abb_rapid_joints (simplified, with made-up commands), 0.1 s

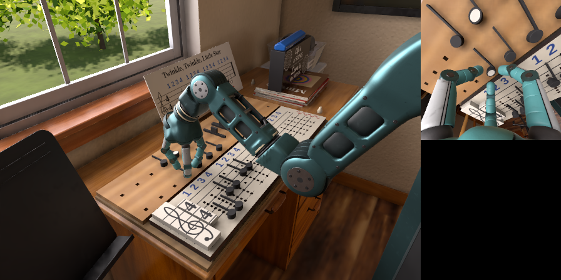R joints 45 20 103 11 -84 166, 417 -311 55, 1 0 -100, -88 48 0, 33, tips 0 -25 152, 22 12 152, -22 13 153. Torso joints 635. Base. Camera 432 315 528, -11 -84 -53, -99 15 -3
MoveAbsJ [45.4,20.4,102.9,11.1,-84.5,166.0], v10, fine, tool0;
g_MoveTo 33.3;
Set_thumb [0.0,-25.0,152.0];
Set_index [21.5,12.4,152.5];
Set_middle [-21.7,12.5,152.6];
Set_torso [634.9];
Set_base [0.0,0.0,0.0];

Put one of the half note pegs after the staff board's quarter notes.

MoveAbsJ [45.4,20.3,102.7,11.1,-84.3,165.9], v10, fine, tool0;
g_MoveTo 29.9;
Set_thumb [0.0,-23.0,152.0];
Set_index [19.5,11.4,152.5];
Set_middle [-18.7,10.5,152.6];
